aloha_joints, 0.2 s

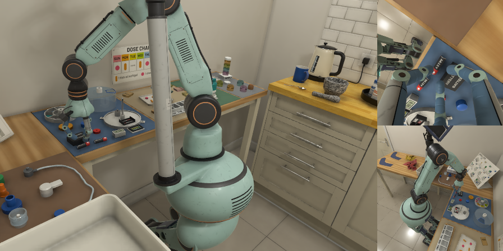R joints -54 12 118 -12 44 57, 224 331 46, 0 0 -100, 100 9 0, 29, tips 0 -23 147, 20 11 147, -19 11 147. Torso joints 196. Base. Camera -640 677 582, 62 -63 -47, -68 -73 10
[-0.951, 0.211, 2.060, -0.212, 0.770, 1.001, 0.21, 0.000, -0.023, 0.147, 0.020, 0.011, 0.147, -0.019, 0.011, 0.147, 0.196, 0.000, 0.000, 0.000]

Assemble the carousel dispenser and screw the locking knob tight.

[-0.950, 0.237, 2.055, -0.214, 0.759, 1.004, 0.21, 0.000, -0.023, 0.147, 0.020, 0.011, 0.147, -0.020, 0.012, 0.147, 0.196, 0.000, 0.000, 0.000]
